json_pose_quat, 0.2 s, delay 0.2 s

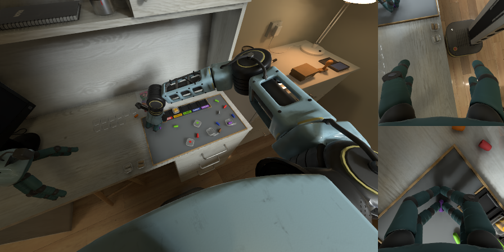R 506 4 27, 17 20 -96, 76 -65 0, 0, tips 19 -8 130, 19 5 129, -19 9 130, -19 -8 130. L 345 295 164, -7 -42 -91, -99 17 -1, 112, tips 19 66 131, 19 -66 131, -19 -66 131, -19 66 131. Base. Head -22 57. Camera 118 -24 562, 50 -20 -84, -37 -93 0
{"right": {"position": [0.506, 0.004, 0.027], "rotation": [0.057, -0.899, -0.416, -0.122], "gripper": 0.000, "thumb": [0.019, -0.008, 0.130], "index": [0.019, 0.005, 0.129], "middle": [-0.019, 0.009, 0.130], "ring": [-0.019, -0.008, 0.130]}, "left": {"position": [0.345, 0.295, 0.164], "rotation": [0.164, 0.629, -0.747, 0.142], "gripper": 0.112, "thumb": [0.019, 0.066, 0.131], "index": [0.019, -0.066, 0.131], "middle": [-0.019, -0.066, 0.131], "ring": [-0.019, 0.066, 0.131]}, "base": [0.000, 0.000, 0.000], "head": [-0.383, 0.996]}

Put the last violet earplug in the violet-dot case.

{"right": {"position": [0.505, -0.002, 0.043], "rotation": [0.058, -0.900, -0.416, -0.120], "gripper": 0.003, "thumb": [0.019, -0.010, 0.131], "index": [0.019, 0.010, 0.131], "middle": [-0.019, 0.010, 0.131], "ring": [-0.019, -0.010, 0.131]}, "left": {"position": [0.346, 0.295, 0.164]}}
